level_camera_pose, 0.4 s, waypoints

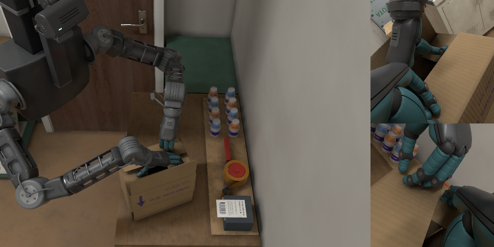R -45 1200 794, 0 100 0, 92 0 39, 96, tips 14 -36 106, 21 130 107, 4 130 108, -13 131 104. L -27 1165 895, -3 100 7, 11 -6 99, 9, tips 15 -34 124, 21 -58 125, 4 -58 124, -13 -60 121. Base. Camera 1398, 3 76 65, 100 -5 0
R489800449500600500592500539096t500500500i500500500m500500500r500500500 L493791474497600507511494599009t500500500i500500500m500500500r500500500 B500500500

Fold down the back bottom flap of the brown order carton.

R487782446497600498591503542096t502501501i500500499m502498502r500500501 L493794474499600504511497599011t500501500i499497500m500497502r501500501
